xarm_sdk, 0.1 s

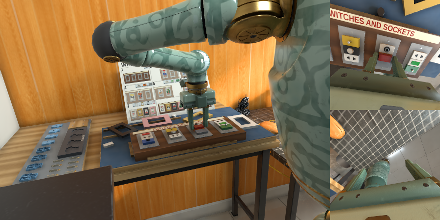R 465 -242 113, 0 0 -100, 0 -100 0, 110. L 302 347 75, 0 0 -100, 34 -94 0, 40. Base. Camera -437 348 408, 93 14 -34, 12 -99 -8
right.set_servo_cartesian([465.2, -241.7, 113.4, 179.9, 0.0, 0.1])
right.set_gripper_position(850)
left.set_servo_cartesian([301.9, 347.5, 75.2, 179.9, -0.2, 19.7])
left.set_gripper_position(309)
base.move(0.0, 0.0, 0.0)

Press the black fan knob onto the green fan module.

right.set_servo_cartesian([465.3, -241.8, 113.2, 179.9, -0.1, 0.1])
left.set_servo_cartesian([302.6, 348.6, 87.9, 179.9, -0.2, 19.8])
base.move(0.2, 0.2, 0.0)
